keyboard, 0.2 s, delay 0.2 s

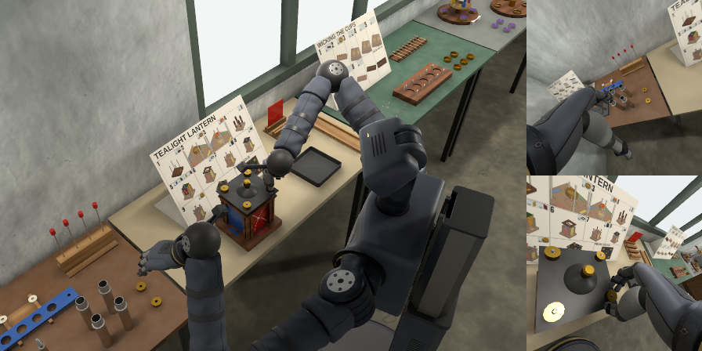R 19 1096 1069, 0 100 0, -10 0 100, 27, tips 15 26 124, 24 68 126, 6 67 125, -10 40 66, -21 39 59. L -205 939 641, 0 100 0, 90 0 -44, 96, tips 15 12 123, 21 -106 124, 4 -106 125, -13 -107 122, -28 -104 102. Base. Camera 1287, 0 70 71, 100 0 0

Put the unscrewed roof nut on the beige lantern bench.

R> q1 x11 thumb 0 2 0 index -1 -4 0 middle 0 -3 0
